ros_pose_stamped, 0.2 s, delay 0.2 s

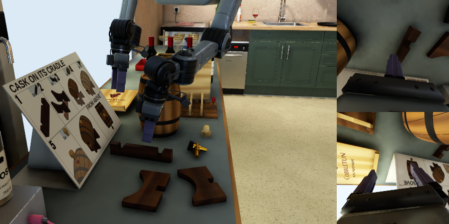R 440 -65 132, 24 2 -97, 63 76 17, 94. L 607 172 56, 7 -17 -98, 92 39 0, 0. Base. Camera 1310 645 464, -81 -46 -36, -50 87 0
right_pose: {position: {x: 0.4401, y: -0.0654, z: 0.1317}, orientation: {x: 0.345, y: 0.930, z: 0.053, w: 0.110}}
right_gripper: {position: 0.0940}
left_pose: {position: {x: 0.6072, y: 0.1725, z: 0.0557}, orientation: {x: 0.550, y: 0.830, z: -0.053, w: 0.078}}
left_gripper: {position: 0.0000}
base: {forward: 0.0000, left: 0.0000, turn_left: 0.000}

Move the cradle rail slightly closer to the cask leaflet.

right_pose: {position: {x: 0.4403, y: -0.0655, z: 0.1318}, orientation: {x: 0.345, y: 0.930, z: 0.053, w: 0.111}}
left_pose: {position: {x: 0.6096, y: 0.1745, z: 0.0578}, orientation: {x: 0.557, y: 0.825, z: -0.054, w: 0.077}}
left_gripper: {position: 0.0400}
base: {forward: -0.0002, left: 0.0000, turn_left: 0.000}
